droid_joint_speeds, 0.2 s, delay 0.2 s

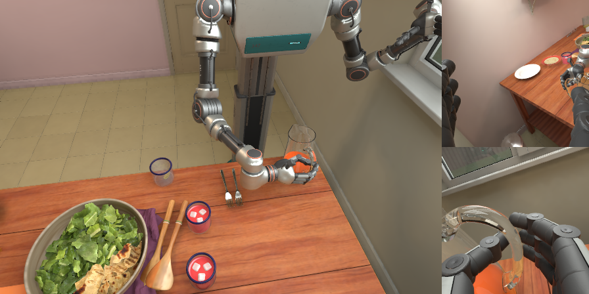R joints 25 9 -26 78 101 -72 23, 554 46 149, -8 99 -7, 97 6 -23, 7, tips 0 -14 144, 23 3 144, 0 11 146, -23 12 148. L joints -7 28 69 126 -69 89 -148, 337 434 500, 80 -60 -7, -57 -72 -40, 126, tips 0 76 145, 23 -74 147, 0 -74 147, -23 -74 147. Torso joints 921. Base. Camera 1084 -360 890, -67 9 -73, 14 99 -1

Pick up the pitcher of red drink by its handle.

[-0.11, 0.21, 0.07, 0.65, -0.09, 0.21, 0.59, 1.00, 0.000, 0.000, 0.000, 0.000, 0.005, 0.002, 0.000, -0.005, -0.001, 0.000, 0.000, 0.000, 0.00, 0.00, -0.01, 0.00, -0.01, -0.01, 0.00, 0.00, 0.000, 0.000, 0.000, 0.000, 0.000, 0.000, 0.000, 0.000, 0.000, 0.000, 0.000, 0.000, 0.000, 0.000, 0.000, 0.00]
